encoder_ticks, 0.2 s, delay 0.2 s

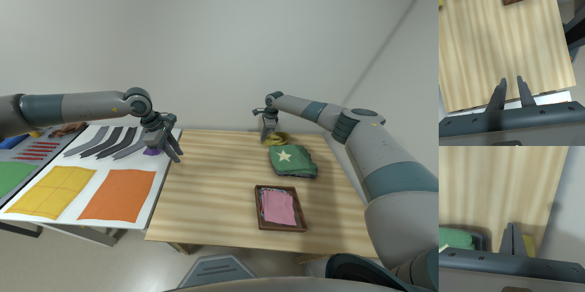R joints 78 36 -91 62 85 -78 -53, 743 -346 39, 0 0 -100, 98 -18 0, 1. L joints 95 41 -99 114 -82 70 -34, 539 118 182, -4 -26 -97, -96 26 -3, 28. Torso joints 733. Base. Camera 136 -10 658, 68 -8 -73, -11 -99 0
2936,2455,1011,2751,3014,1160,1444,1,3125,2512,927,3345,1113,2845,1660,28,733,0,0,2048

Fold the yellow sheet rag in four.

2987,2452,1030,2780,3026,1095,1470,3,3125,2512,926,3345,1113,2845,1660,28,733,0,0,2048
